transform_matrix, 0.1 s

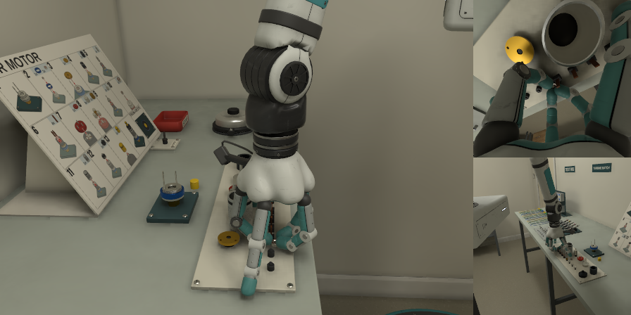R 340 420 860, 0 0 -100, -93 -36 0, 7, tips 0 -11 132, 107 -35 134, 7 10 132, -7 9 132, -104 -34 137. Camera 161 889 1212, 42 -82 -39, -90 -44 -3
matrix: 0.364 -0.931 0.000 0.340 -0.931 -0.364 -0.003 0.420 0.003 0.001 -1.000 0.860; gripper: 0.007; thumb: 0.000 -0.011 0.132; index: 0.107 -0.035 0.134; middle: 0.007 0.010 0.132; ring: -0.007 0.009 0.132; little: -0.104 -0.034 0.137

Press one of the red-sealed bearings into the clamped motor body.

matrix: 0.364 -0.932 0.000 0.340 -0.932 -0.364 -0.003 0.420 0.003 0.001 -1.000 0.868; gripper: 0.000; thumb: 0.000 -0.009 0.130; index: 0.101 -0.033 0.138; middle: 0.005 0.008 0.130; ring: -0.006 0.008 0.130; little: -0.103 -0.034 0.137
